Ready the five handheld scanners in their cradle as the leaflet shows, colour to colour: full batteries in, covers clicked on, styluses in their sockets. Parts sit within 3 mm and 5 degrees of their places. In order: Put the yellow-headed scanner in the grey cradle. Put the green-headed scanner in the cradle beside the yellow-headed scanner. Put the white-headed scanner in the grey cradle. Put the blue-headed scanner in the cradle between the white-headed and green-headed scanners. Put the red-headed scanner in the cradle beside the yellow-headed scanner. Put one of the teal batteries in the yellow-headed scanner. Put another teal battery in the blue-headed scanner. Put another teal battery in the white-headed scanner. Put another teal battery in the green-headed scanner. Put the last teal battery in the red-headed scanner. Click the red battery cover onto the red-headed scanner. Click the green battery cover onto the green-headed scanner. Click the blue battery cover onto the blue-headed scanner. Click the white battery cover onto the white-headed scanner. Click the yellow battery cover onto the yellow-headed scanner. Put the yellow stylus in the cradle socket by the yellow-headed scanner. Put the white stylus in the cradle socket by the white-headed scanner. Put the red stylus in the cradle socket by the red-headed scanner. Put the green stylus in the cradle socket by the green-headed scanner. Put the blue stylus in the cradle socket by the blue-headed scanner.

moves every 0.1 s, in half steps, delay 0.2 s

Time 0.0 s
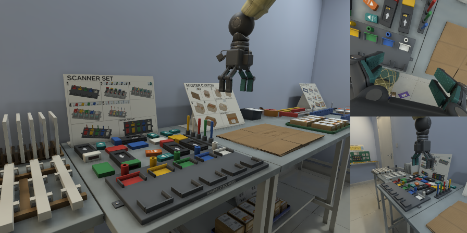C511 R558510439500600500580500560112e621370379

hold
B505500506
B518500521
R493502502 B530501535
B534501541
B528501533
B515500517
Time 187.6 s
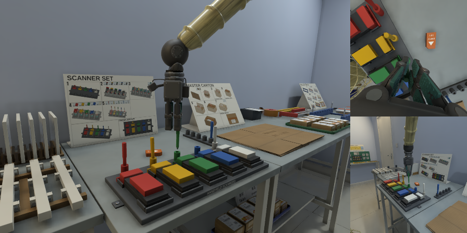C511 R501537418499600500514500599011e592402425

R502498501
R502500501
hold
hold
hold
R498504499
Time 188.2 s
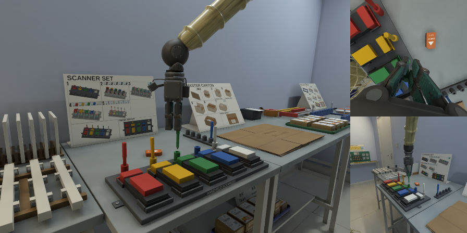C511 R501537418499600500514500599011e593402425

R497508500500498500500
R497510500
R500512500
R501514498
R501516498
R498520499
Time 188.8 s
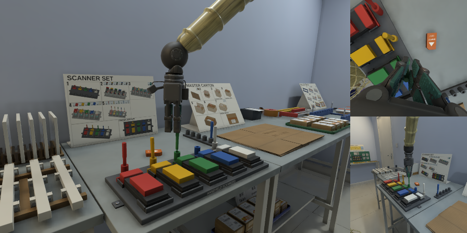C511 R501540418499600500513500599011e591403426

R498524499
R500522500e489512504
R500516500e494512505
R500512500e495508504
R500508500e494504501
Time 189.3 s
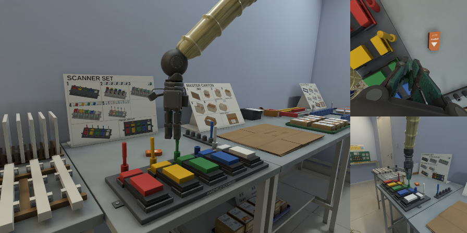C511 R501546418499600500513500599011e588406427

R500504500e497502500
Re498500499
hold
hold
R498500499501500498515
hold
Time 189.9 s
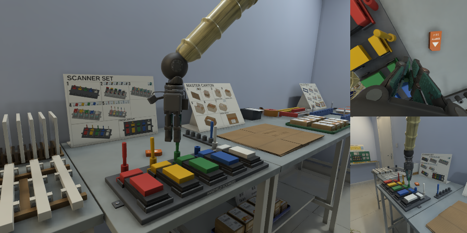C511 R501547418499600500513500599011e587407427

R501500498500500500500
hold
R500488500
R498470499
R502456504e528484499
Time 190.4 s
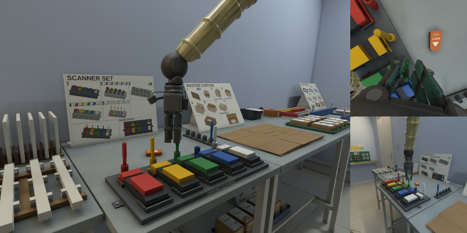C511 R501546418500600500513500599026e587406426

R509448512e540484500
R521454528500500500503e551488505
R539470552e562498514
R550484570e570506520
R555494576e569514521
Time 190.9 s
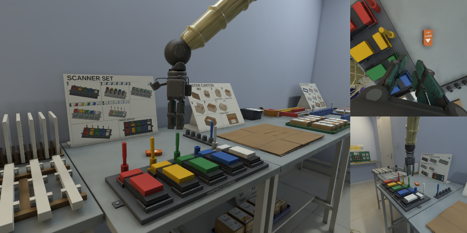C511 R504535422499600501513500599029e596402426

R556498579e567516520
R557498577e566518519
R559500579e565520516
R556500579e560518513
R556502579e558520513
